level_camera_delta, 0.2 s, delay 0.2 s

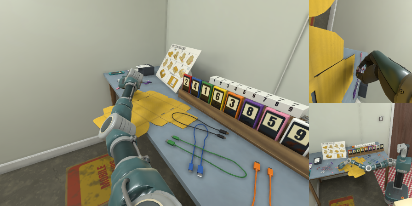R -163 355 854, 21 62 76, -96 0 28, 3, tips 15 34 123, 16 60 124, 7 45 62, -10 43 56, -22 42 51. Base. Head -84 28. Camera 1189, 0 47 88, 100 0 0

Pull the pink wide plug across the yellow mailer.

R504500495499500500497t503520492i504479491m500500501r500500500l500500500 B500500500 E501500
